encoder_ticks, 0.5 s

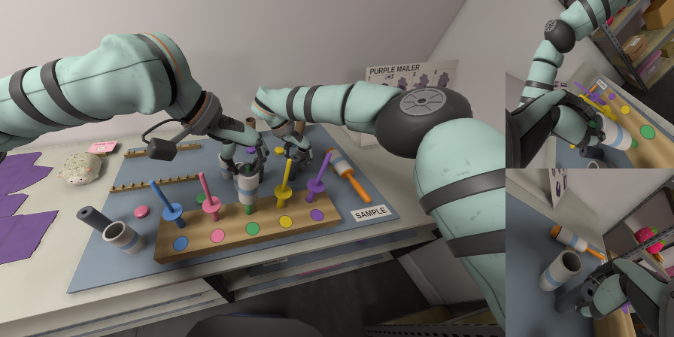R joints 115 24 -108 57 -123 132 -74, 580 -111 920, 0 0 -100, -27 -96 0, 30, tips 12 17 104, 17 59 105, 4 59 105. L joints 98 62 -56 122 122 -73 30, 409 29 1059, 1 -4 -100, -25 97 -4, 27, tips 13 -19 105, 18 -58 105, 3 -59 105. Torso joints 185. Base. Head 3 36. Camera 185 5 1302, 68 4 -74, 4 -100 -1
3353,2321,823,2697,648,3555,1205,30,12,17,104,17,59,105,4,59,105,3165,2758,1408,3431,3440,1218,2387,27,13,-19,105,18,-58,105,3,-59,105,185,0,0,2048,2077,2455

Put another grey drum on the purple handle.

3449,2346,788,2720,670,3590,1111,15,12,21,103,18,57,104,4,57,104,3178,2799,1433,3398,3526,1176,2340,47,13,-9,105,18,-70,105,3,-69,105,185,0,0,2048,2077,2453
